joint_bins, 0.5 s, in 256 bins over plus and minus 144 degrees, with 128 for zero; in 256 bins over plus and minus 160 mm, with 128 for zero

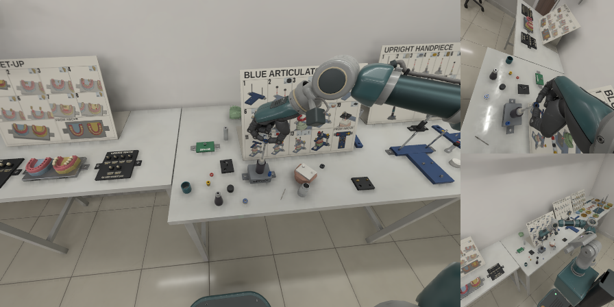R joints 117 64 -113 115 112 -52 -18, 476 -141 161, 0 -1 -100, 46 89 0, 3, tips 17 32 107, 18 58 108, 6 43 68, -10 41 61, -22 40 55. Torso joints 561. Base. Head -6 49. Camera 130 -12 520, 65 -6 -75, -10 -100 0

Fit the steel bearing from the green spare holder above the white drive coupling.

125 128 127 129 125 131 128 2 128 128 128 128 128 129 128 128 128 128 128 128 128 128 128 128 128 128 128 128 128
